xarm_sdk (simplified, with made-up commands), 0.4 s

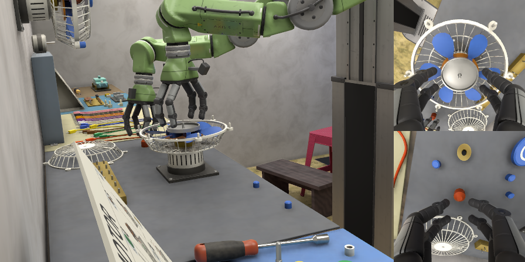R 511 -315 50, 18 11 -98, -51 86 0, 35, tips 18 -26 147, 18 25 147, -18 26 147, -18 -26 147. L 457 -1 142, 0 -1 -100, 86 51 0, 85, tips 19 50 147, 18 -50 146, -18 -50 147, -18 50 146. Base. Camera 753 1069 355, -29 -93 -22, -95 31 -7
right.set_servo_cartesian([511.3, -314.8, 50.2, 179.9, 12.2, -149.3])
right.set_gripper_position(234)
right.move_thumb(18.4, -25.5, 146.9)
right.move_index(18.4, 25.2, 146.8)
right.move_middle(-18.4, 25.6, 146.7)
right.move_ring(-18.4, -25.6, 146.8)
left.set_servo_cartesian([456.9, -1.1, 142.0, -180.0, 0.5, 120.5])
left.set_gripper_position(570)
left.move_thumb(18.9, 50.4, 146.7)
left.move_index(18.4, -50.2, 146.3)
left.move_middle(-18.4, -49.8, 146.6)
left.move_ring(-18.4, 50.2, 146.4)
base.move(0.0, 0.0, 0.0)

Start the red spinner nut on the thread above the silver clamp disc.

right.set_servo_cartesian([510.8, -314.1, 22.0, 179.9, 12.2, -149.3])
right.move_thumb(18.4, -25.6, 146.9)
right.move_index(18.4, 25.3, 146.8)
right.move_middle(-18.4, 25.7, 146.6)
right.move_ring(-18.4, -25.6, 146.7)
left.set_servo_cartesian([457.0, -1.1, 142.0, -180.0, 0.5, 120.5])
left.set_gripper_position(575)
left.move_thumb(18.9, 50.5, 146.7)
left.move_middle(-18.4, -50.0, 146.6)
left.move_ring(-18.4, 50.8, 146.3)
base.move(0.0, -0.1, 0.0)
